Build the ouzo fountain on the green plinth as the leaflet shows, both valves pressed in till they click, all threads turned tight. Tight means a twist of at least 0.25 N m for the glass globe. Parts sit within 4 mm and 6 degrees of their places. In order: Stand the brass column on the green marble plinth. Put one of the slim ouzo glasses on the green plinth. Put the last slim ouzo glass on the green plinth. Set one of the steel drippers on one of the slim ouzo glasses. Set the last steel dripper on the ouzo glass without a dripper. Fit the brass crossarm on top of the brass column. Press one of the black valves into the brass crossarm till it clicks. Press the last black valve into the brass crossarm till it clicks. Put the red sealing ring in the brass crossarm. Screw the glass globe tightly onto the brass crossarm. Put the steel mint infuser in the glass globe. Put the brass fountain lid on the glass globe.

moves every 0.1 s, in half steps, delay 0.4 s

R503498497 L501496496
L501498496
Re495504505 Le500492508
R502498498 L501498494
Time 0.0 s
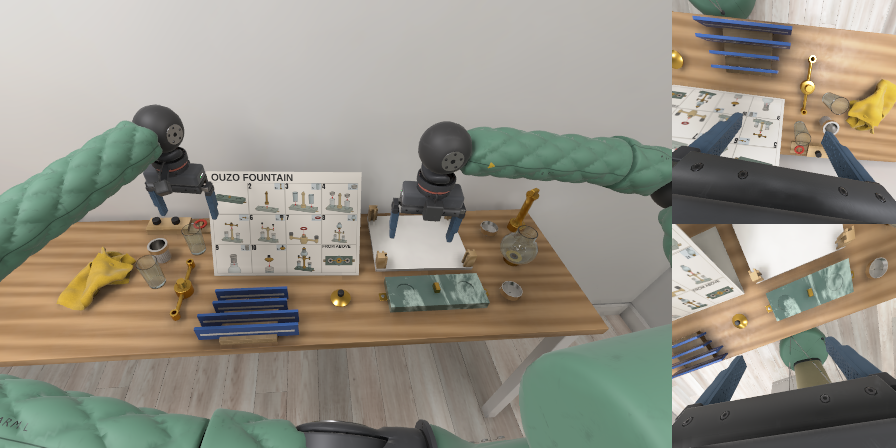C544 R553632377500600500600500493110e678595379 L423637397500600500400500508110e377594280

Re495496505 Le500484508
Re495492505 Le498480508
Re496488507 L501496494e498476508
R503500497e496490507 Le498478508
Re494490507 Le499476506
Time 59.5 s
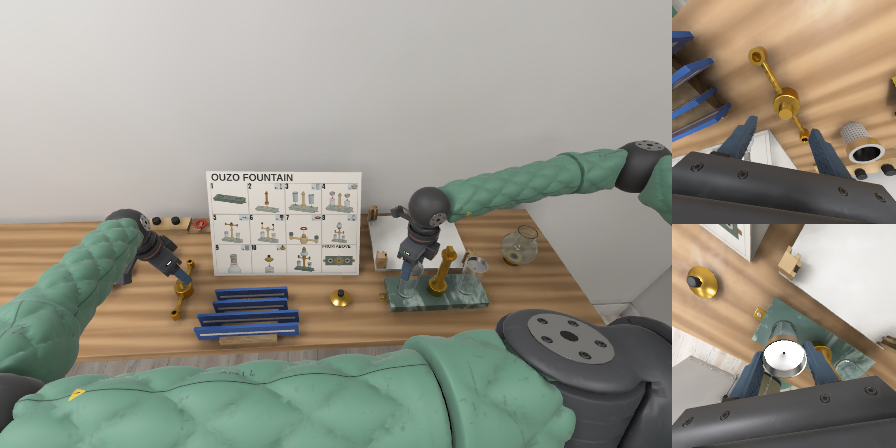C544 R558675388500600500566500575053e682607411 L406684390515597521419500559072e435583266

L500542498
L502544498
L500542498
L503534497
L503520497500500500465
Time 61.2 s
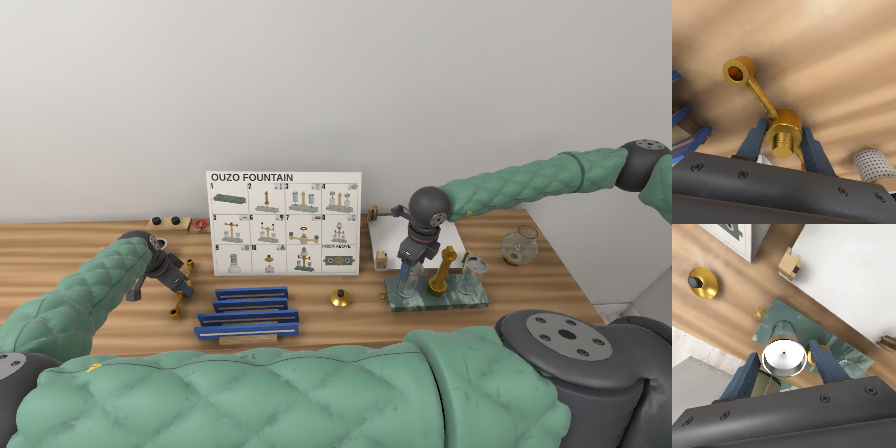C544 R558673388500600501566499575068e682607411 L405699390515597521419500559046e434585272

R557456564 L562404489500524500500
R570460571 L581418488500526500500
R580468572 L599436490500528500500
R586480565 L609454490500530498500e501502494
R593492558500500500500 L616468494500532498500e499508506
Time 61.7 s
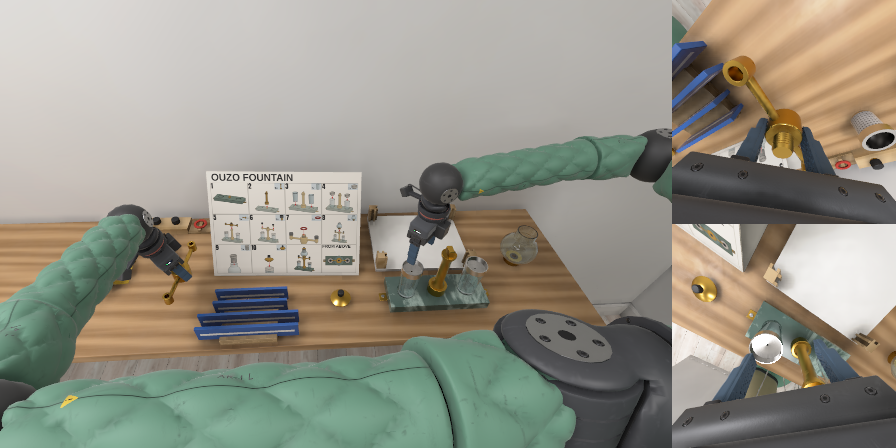C544 R564662396500600501566499575080e688600411 L411678389517597519427499569046e435581264

R597502551 L613474497500532498500e496510516
R605510544 L616478502500534500500e494510525
R605518534 L616480506500534500500e492516535
R607520526 L617478510500534498500
R608518523 L616476514500534498500
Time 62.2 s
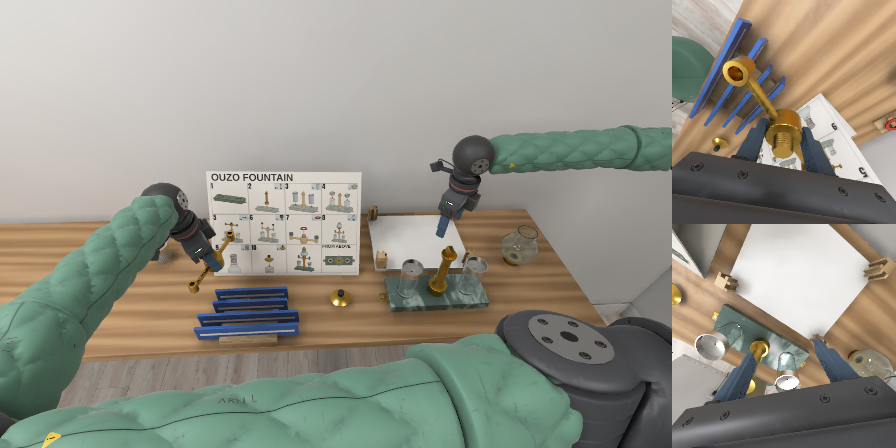C544 R586657413500600501566500576080e710597410 L437666387522597514448499585046e437578257

R609516515 L613478518498534500500
R610514511 L612476521500536500500
R610510505 L612474523500536498500
R609506500e582500457 L610472523500536498500
R599502496e575496458 L612472522500536500500e492538588
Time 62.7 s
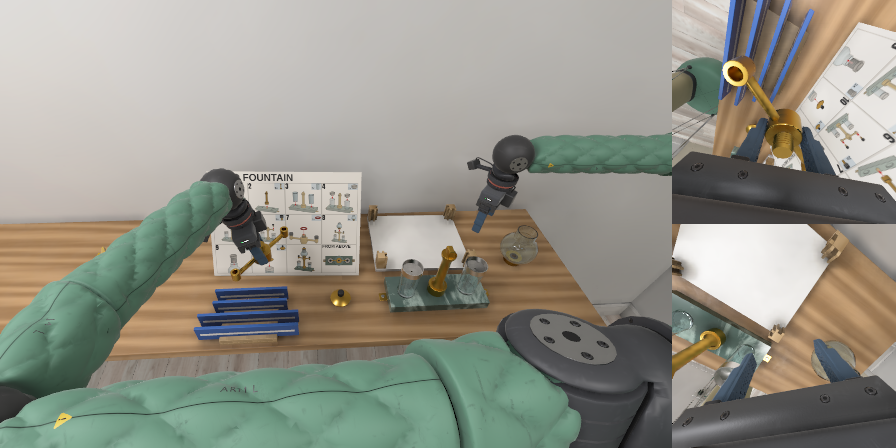C544 R616662422500600501566500575080e741599401 L470661390525597505479500598046e435581265

R581500496e559496464 L612472521500534500500
R557504494 L610472521500532500500
R535504498 L609472519500532500500
R517504496498500500500 L609474515500532498500
L612474513500530498500
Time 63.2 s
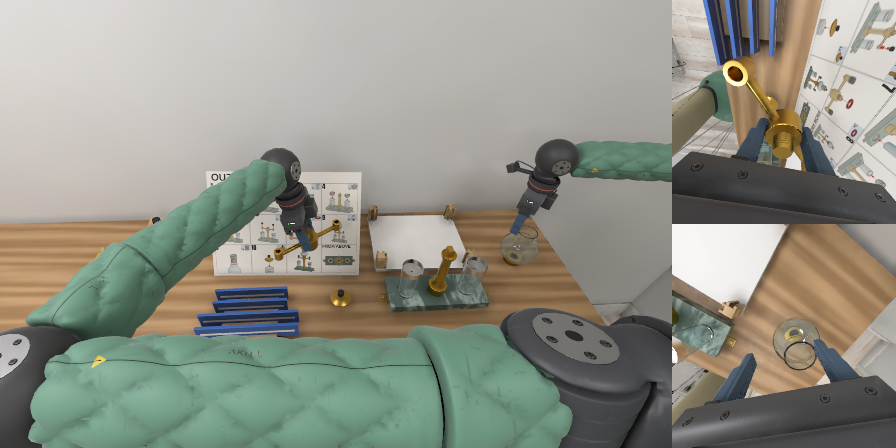C544 R640665423500600501566500576080e760599391 L496655396525597498508500600046e433586278

L615472508500530500500
L613474501500528500500
L616476494500526500500e524526610
L616478487500524500500
L615480481500522500500
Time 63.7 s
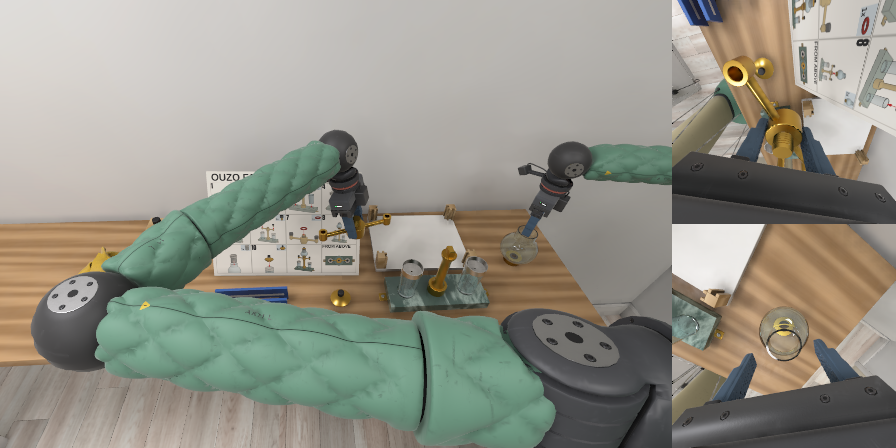C544 R647666423500600500566500575080e767599387 L524650401524597491536500593046e434594302

L614484475498518498500
L610488468500510498500
R500496498 L607492465
L594498466
L579504469
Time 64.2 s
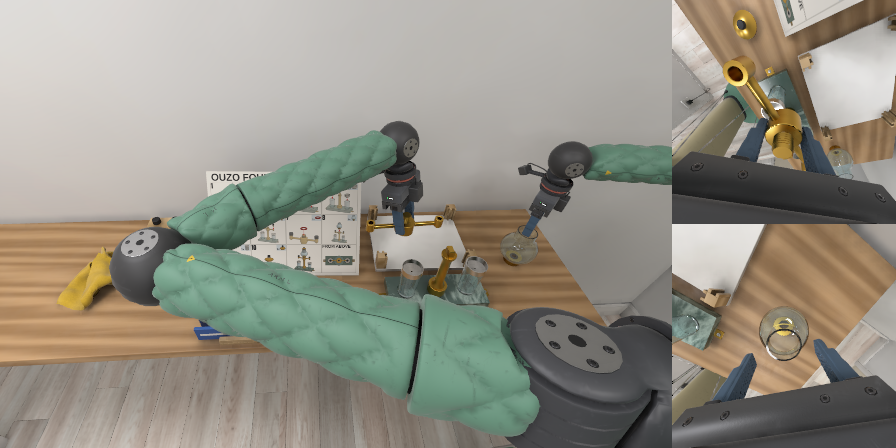C544 R647666423500600500566500575080e767599387 L554645398521597486556500583046e440601329

L553510475
L531514482e518512527
L514508491e509504514
hold
hold
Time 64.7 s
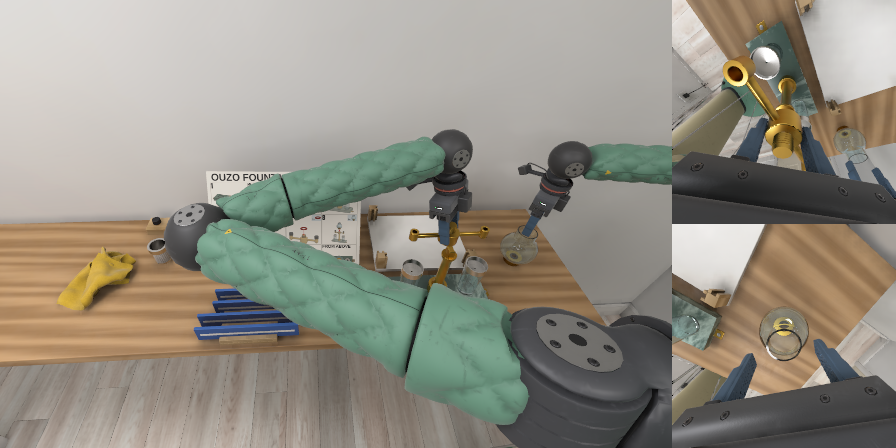C544 R647666423500600500566500575080e767599387 L577646391521597485558500581046e450607349

hold
L500502500
L500510500498500502500
L500516498
L500518498
L501520496
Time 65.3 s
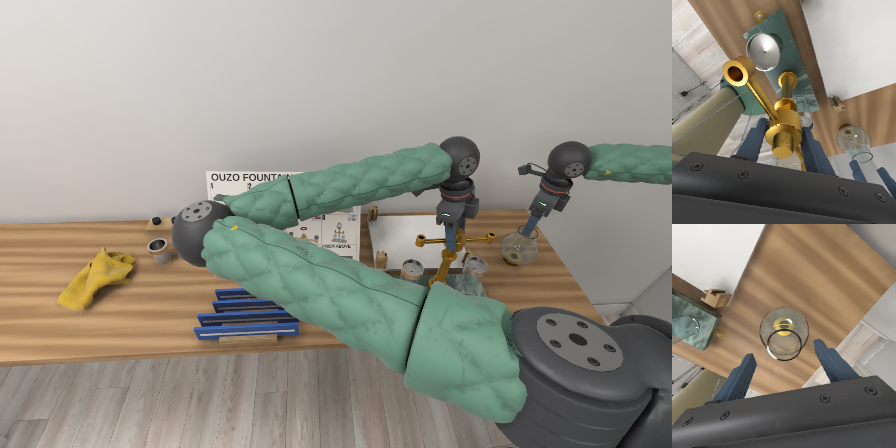C544 R647666423500600500566500575080e767599387 L580648389521597485558500581046e452608352

L503520497
L502514498
L502508498
L500502498
hold
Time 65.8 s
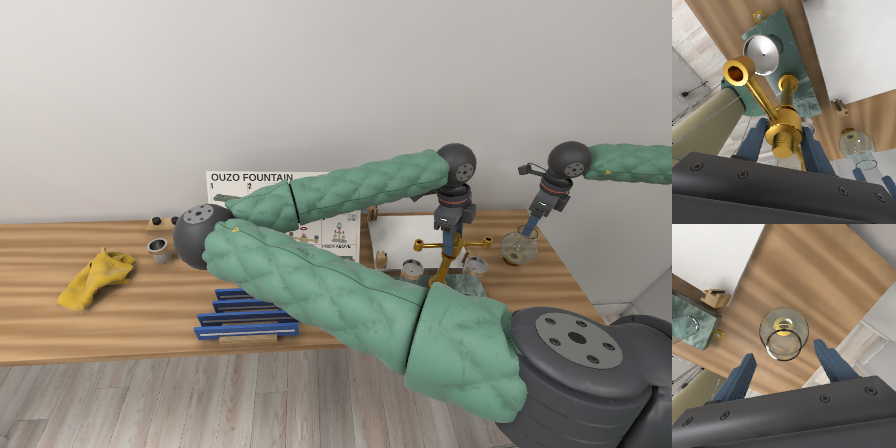C544 R647666423500600500566500575080e767599387 L580653390521597484558501581046e452610352

hold
L502496498
hold
hold
L502498498500500500513
